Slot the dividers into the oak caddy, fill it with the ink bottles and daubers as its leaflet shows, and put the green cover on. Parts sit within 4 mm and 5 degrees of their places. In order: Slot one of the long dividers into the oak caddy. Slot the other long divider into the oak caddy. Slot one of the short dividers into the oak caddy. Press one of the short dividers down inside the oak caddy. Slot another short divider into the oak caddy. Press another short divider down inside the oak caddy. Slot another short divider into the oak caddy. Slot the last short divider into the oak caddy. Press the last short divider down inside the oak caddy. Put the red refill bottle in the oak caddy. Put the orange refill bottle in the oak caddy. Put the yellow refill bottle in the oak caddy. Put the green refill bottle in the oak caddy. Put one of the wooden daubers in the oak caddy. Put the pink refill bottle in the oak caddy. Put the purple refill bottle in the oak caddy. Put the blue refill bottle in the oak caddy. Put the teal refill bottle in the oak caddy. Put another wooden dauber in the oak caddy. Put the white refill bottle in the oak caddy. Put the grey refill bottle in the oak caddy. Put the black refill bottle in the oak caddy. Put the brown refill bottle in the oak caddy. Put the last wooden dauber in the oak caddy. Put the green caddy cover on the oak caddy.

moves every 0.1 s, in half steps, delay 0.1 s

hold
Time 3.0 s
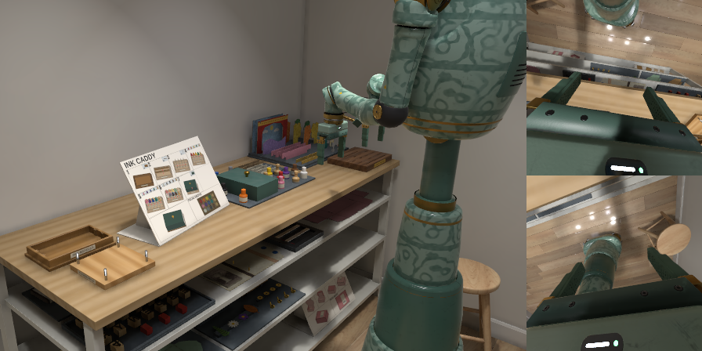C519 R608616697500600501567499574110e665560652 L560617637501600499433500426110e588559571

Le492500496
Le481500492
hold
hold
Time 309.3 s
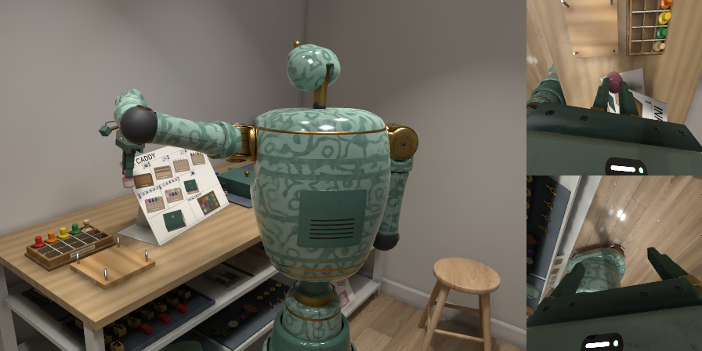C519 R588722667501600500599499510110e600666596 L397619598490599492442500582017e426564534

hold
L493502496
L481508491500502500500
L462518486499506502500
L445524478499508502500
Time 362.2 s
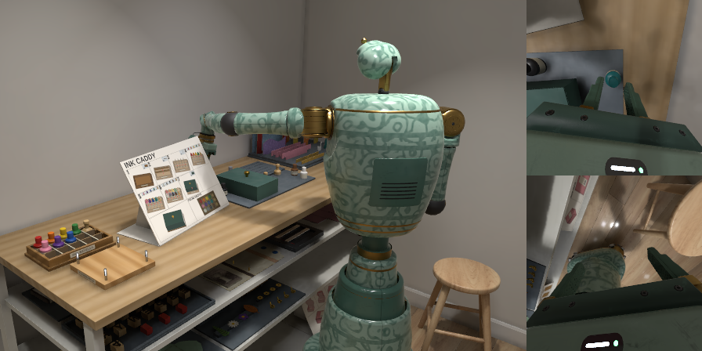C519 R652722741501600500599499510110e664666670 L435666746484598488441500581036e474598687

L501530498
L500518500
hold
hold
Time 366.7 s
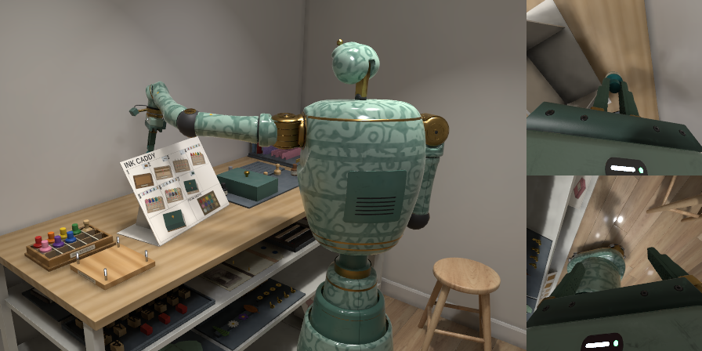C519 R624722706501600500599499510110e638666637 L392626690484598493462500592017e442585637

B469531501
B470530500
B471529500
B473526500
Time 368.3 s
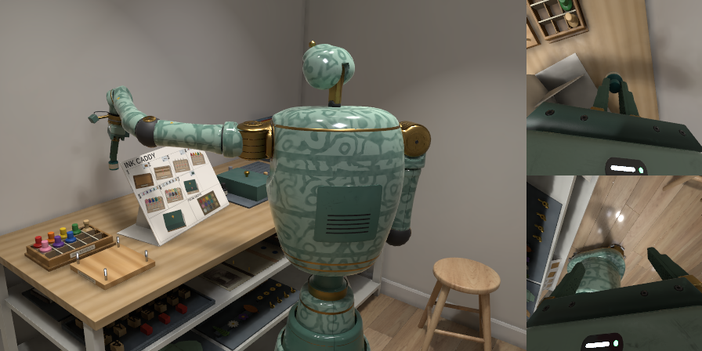C519 R600722676501600500599499511110e612666605 L367626659484598493462500592017e416585604

hold
L498500490500502500500
L494500476500506500500
L489502458500512500500
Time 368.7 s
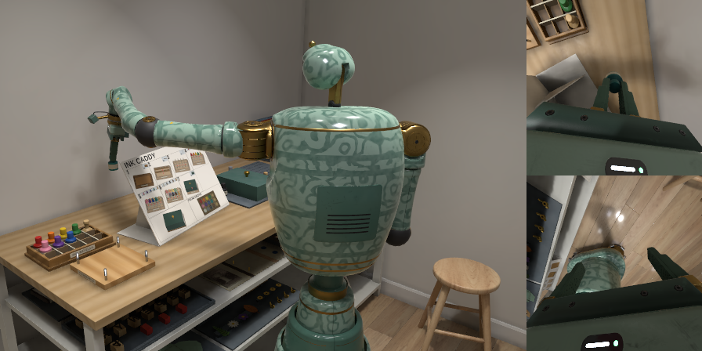C519 R600722676501600500599499511110e612666605 L367626657483598493463500593017e416586601

L483504440500518500500
L476508418501524498500
L472512404501528498500
L470514397500530497500
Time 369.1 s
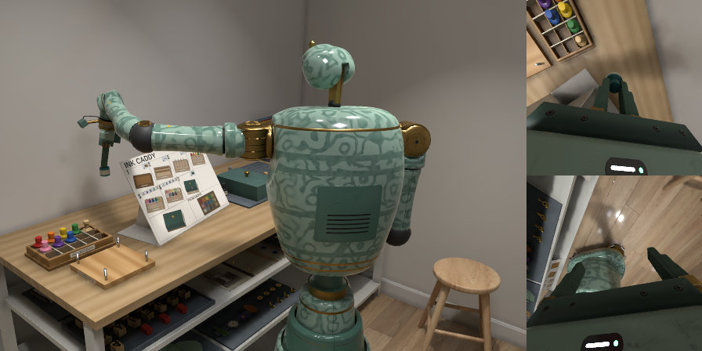C519 R600722676501600500599499511110e612666605 L363627643483598496477500597017e415586591

L470518397498528499500
L472526396500526500500
L476534400500524500500e516512429
L485544405500522500500
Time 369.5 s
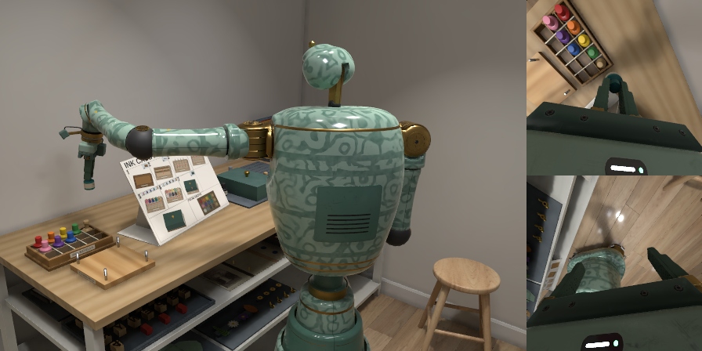C519 R600722676501600500599499511110e612666605 L356633618483599500500500600017e418587570

L495550414500522503500
L502548425499518504500
L506546441500514503500
L507548464499510502500
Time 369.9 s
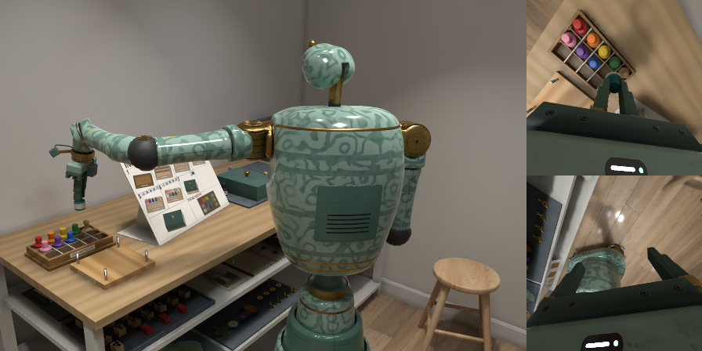C519 R600722676501600500599499511110e612666605 L355644602481598502513500599017e423590557

L506550481499506502500
L501540493e505518494
L500524497e499514502
L500510500
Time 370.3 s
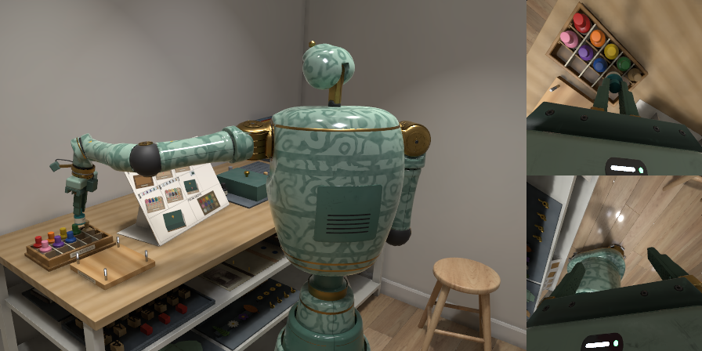C519 R600722676501600500599499511110e612666605 L356653600481598502516501599017e424593555

hold
hold
hold
L504508498
L505520497502500501500
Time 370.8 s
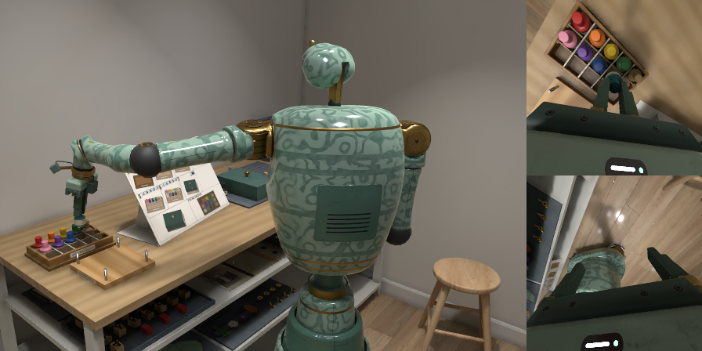C519 R600722676501600500599499511110e612665605 L356654600481598502516501599017e424593555

L504532498
L503540500
L500540500
L500534500
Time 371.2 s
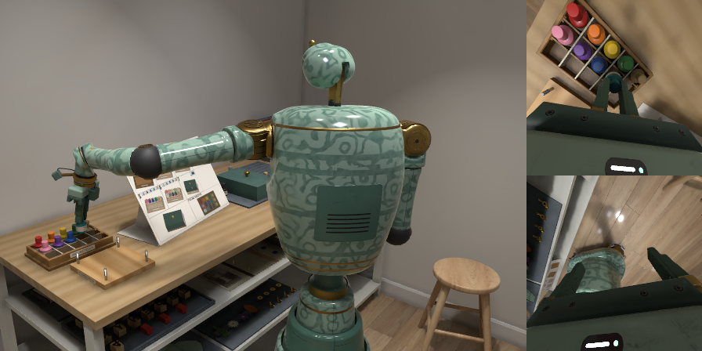C519 R600722676501600500599499511110e612665605 L357661599480598503516500599017e424595555

L501530498
L503526500
L500522500
L500518500
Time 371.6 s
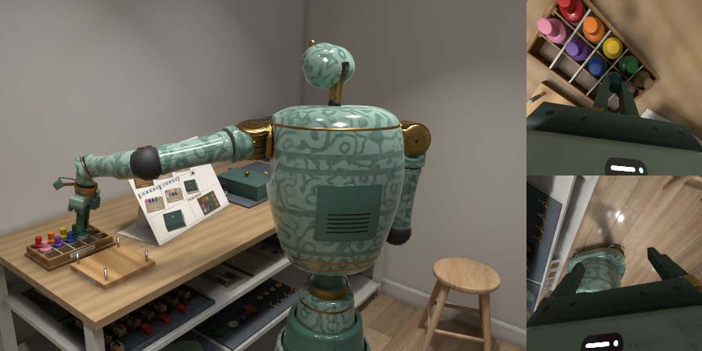C519 R600722676501600500599499511110e612665605 L357668599480598503516500599017e424596557

hold
hold
hold
L501502498500500500510
hold
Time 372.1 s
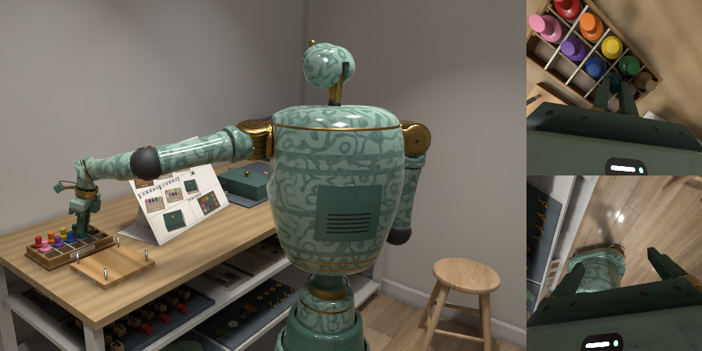C519 R600722676501600500599499511110e612665605 L357669599480598503516500599017e424596557

hold
hold
hold
hold
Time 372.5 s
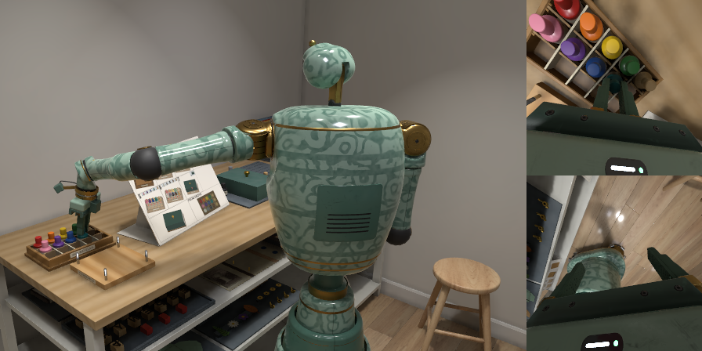C519 R600722676501600500599499511110e612665605 L357669599480598503516500599019e424596557

hold
L500498500
L500496500
L500488500e500502497
L501478498e501504496
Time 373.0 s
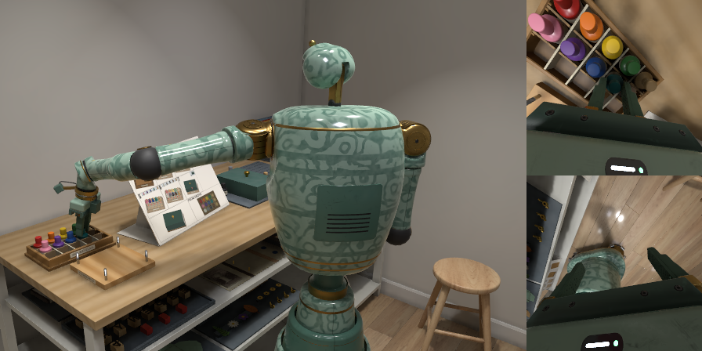C519 R600722676501600500599499511110e612665605 L357669599480598503516500599027e424596557

L503462497500500497500
L505444497500500497509
L518426492498498496500
L533412486498496493500
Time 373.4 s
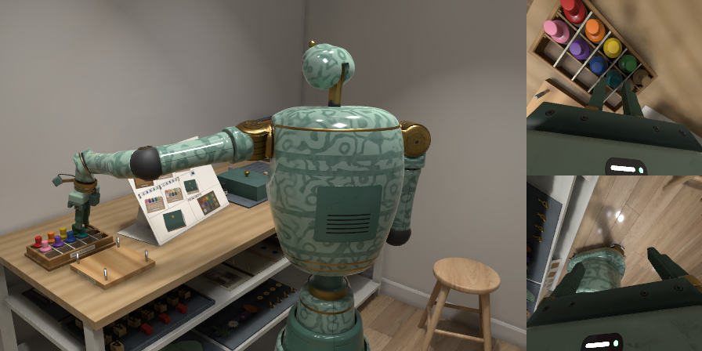C519 R600722676501600500599499511110e612666605 L357662599481598503516500599029e425595555

L554414481499496486500
L574424477497496482500e524470463
L589438477497494479500e526468461
L601452482497494476500e533462459
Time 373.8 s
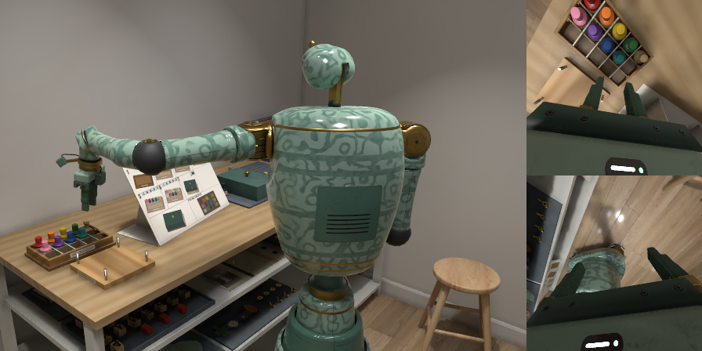C519 R600722676501600500599499511110e612666605 L370642595490600501513500599036e431587545

L610466490497496476500e532460464
L612478502497498479500e530466468
L609486518499500483500e525468477
L607496532499502486500e516474488
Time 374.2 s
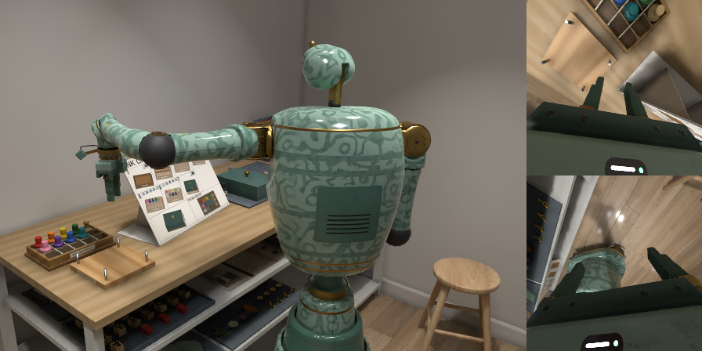C519 R600722676501600500599499511110e612666605 L390636593503600499510500599036e436581539

L601504548499504489500e502484501
L591510563500504494500e488490514
L582514574501506498500e475498529
L575518581502508501500e465502541
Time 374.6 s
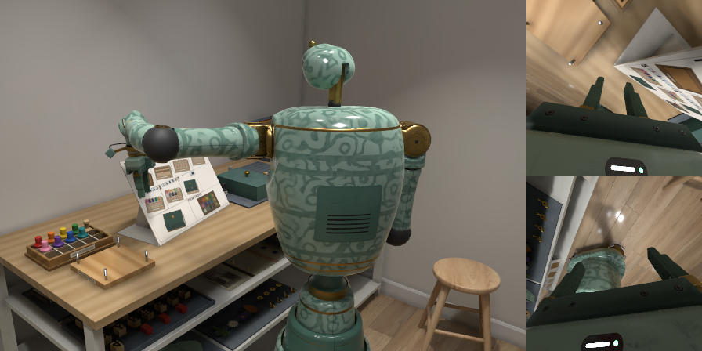C519 R600722676501600500599499511110e612666605 L413636605508600498513500599036e436577540

L567520585502508504500e456506554
L561520588503510505500e451510569
L557522592503510508500e448512582
L553522594503508508500e448520593
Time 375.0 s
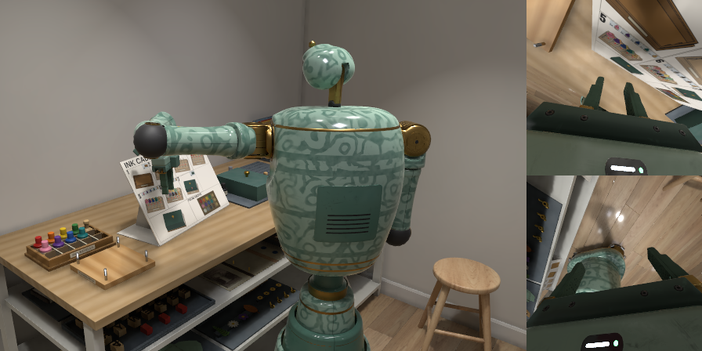C519 R600722676501600500599499511110e612666605 L427641623504600499520500598036e425578555

L550520594503508508500
L549520596505510510500
L548520597504510511500
L548518597504508511500
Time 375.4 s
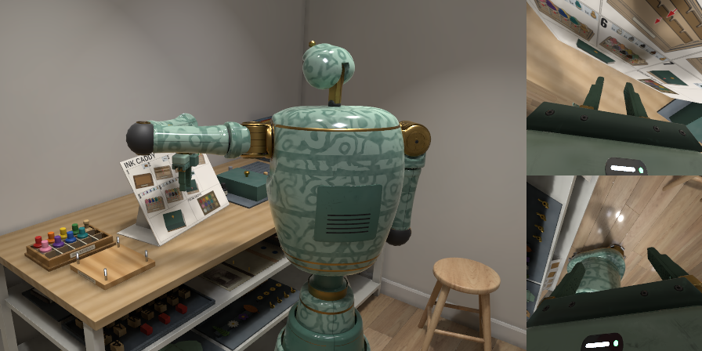C519 R600722676501600500599499511110e612666605 L436645641498600500525500597036e418582572

L548514597505506510500
L548508597505504507500
L551502597503502505500
L552498596503500505500
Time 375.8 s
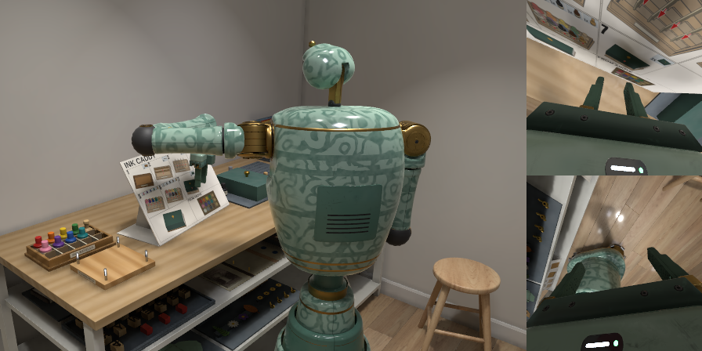C519 R600722676501600500599499511110e612666605 L448648665491600503530500595036e416593604

L553492597503496503500
L552486596502492501500
L549488596502492501500e544502602
L545494598502492501500
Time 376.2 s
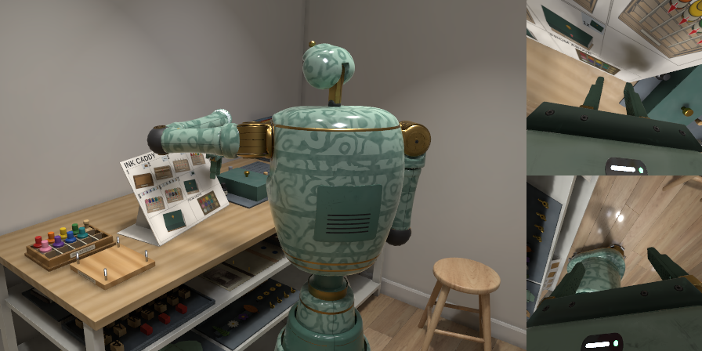C519 R600722676501600500599499511110e612666605 L458647683489599503527500596036e422596622

L544496599502492501500
L542498601502494501500
L542498601503494503500
L542496598503494505500
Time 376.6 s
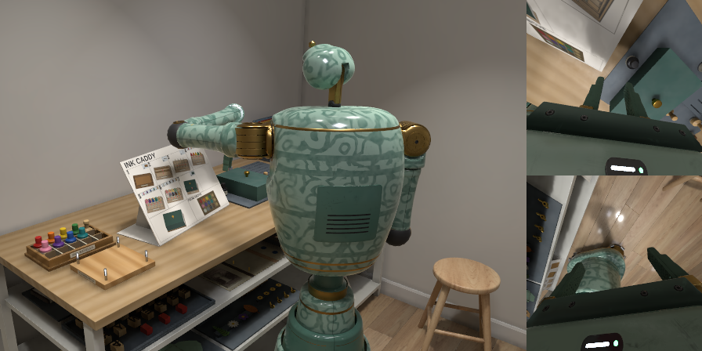C519 R600722676501600500599499511110e612666605 L468646707488599502521501598036e439597647

L540492594503494508500
L540490585505494507500
L535496570505496507500
L526504555503496505500
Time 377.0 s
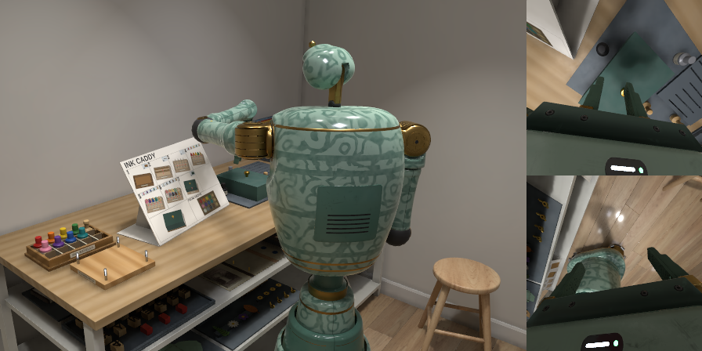C519 R600722676501600500599499511110e612666605 L478645726484599502517501599036e457596661

L518520540
L512532526503498503500
L507532514503500503500
L500522506
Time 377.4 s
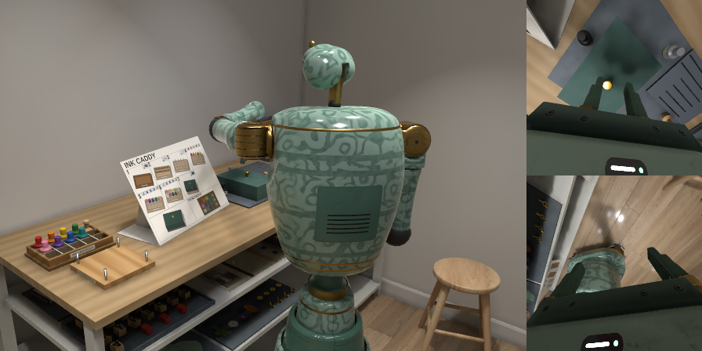C519 R600722676501600500599499511110e612666605 L482651733481598502515501599036e467598665

L497510500
hold
hold
hold
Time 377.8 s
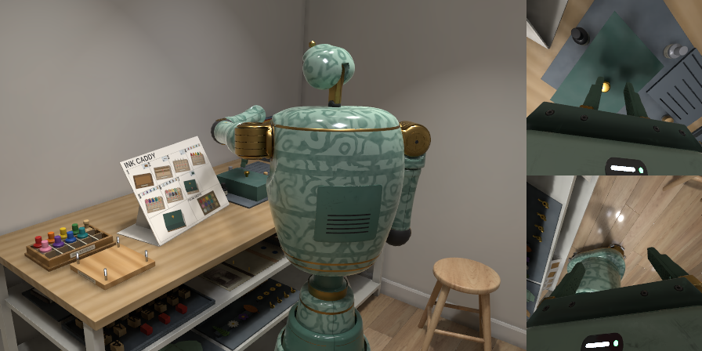C519 R600722676501600500599499511110e612666605 L482653734481598503516500599036e466599664

hold
hold
L498500499
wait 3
B501499500
B503497500
B506494500
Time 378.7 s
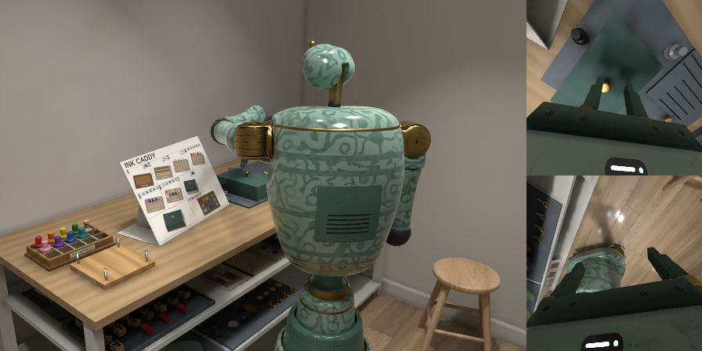C519 R600722676501600500599499511110e612666605 L482653734481598503515500599036e467599665

B510491500
B513488499
B516486499
B519483500
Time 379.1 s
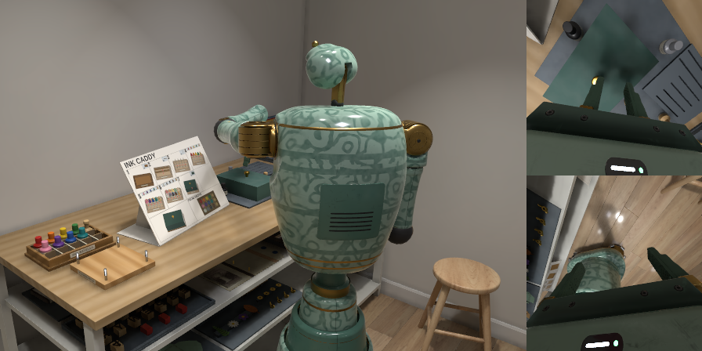C519 R604722681501600500599499510110e617666611 L486653739481598503516500599036e471599671

B522480500
B523478499
B525477499
B527476499
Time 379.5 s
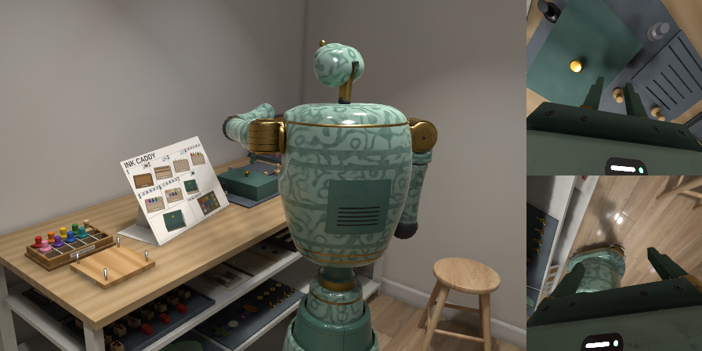C519 R612722691501600500599499510110e625666622 L494653750481598503516500599036e479599682

B528475499
B527475499
B527475499
B527475499
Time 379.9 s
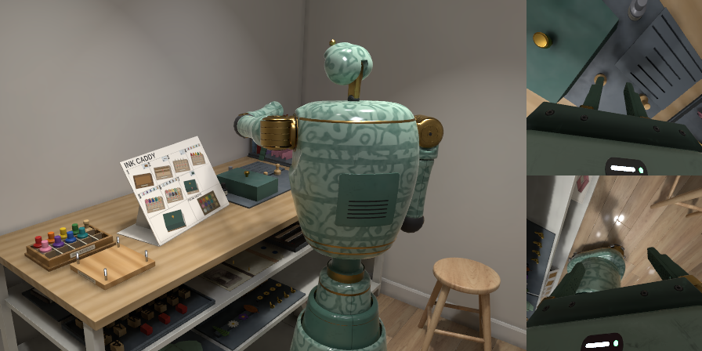C519 R620722703501600500599499510110e632666632 L502653761481598503516500599036e486599692

B526476499
B524478499
B523479499
B521481499
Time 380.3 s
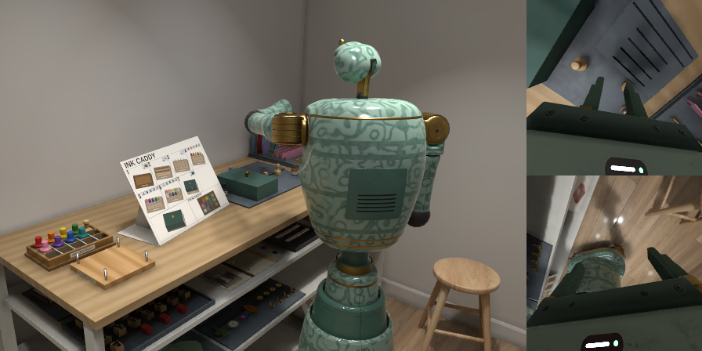C519 R631722716501600500600499510110e643666646 L513653775481598503516500599036e498599707

B518484500
B515487500
B512489500
B508492499
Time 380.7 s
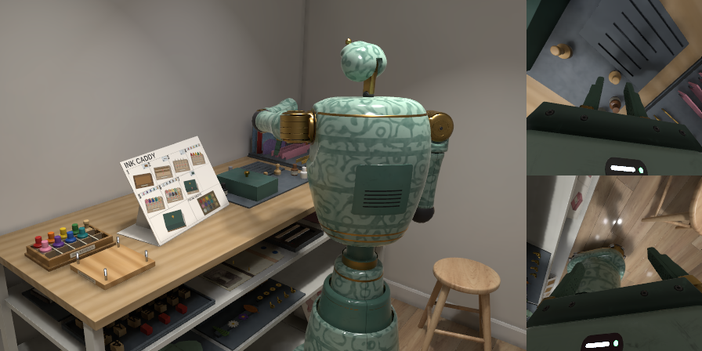C519 R636722724501600500600499510110e648666654 L519653783481598503516500599036e503599715

B505495499
hold
hold
L498498499
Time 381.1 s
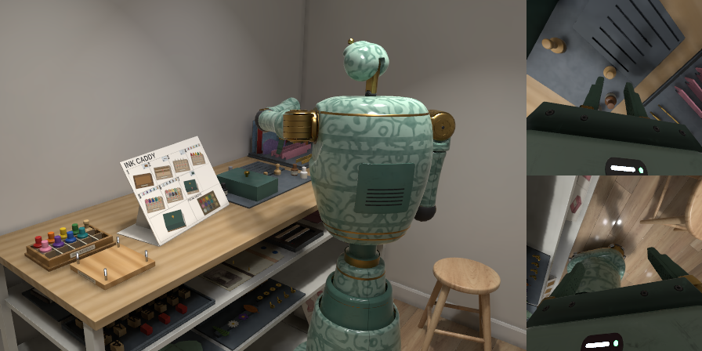C519 R638722726501600500600499509110e649666655 L521653785481598503517500599036e505599716

hold
hold
hold
L500510497
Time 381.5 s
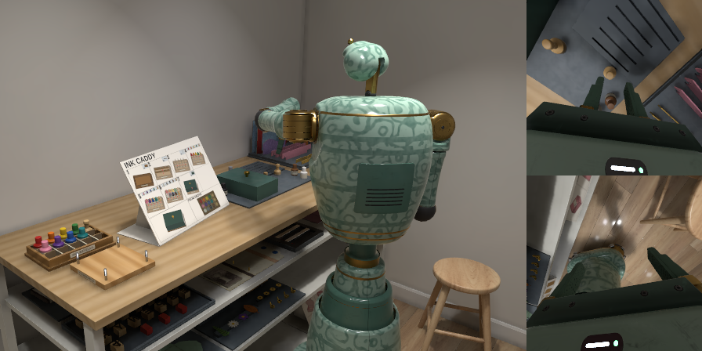C519 R638722726501600500600499509110e649666655 L520653785481598503517500599036e504599716

L498522496
L497540492500498500500
L495554490
L497556492500498500500
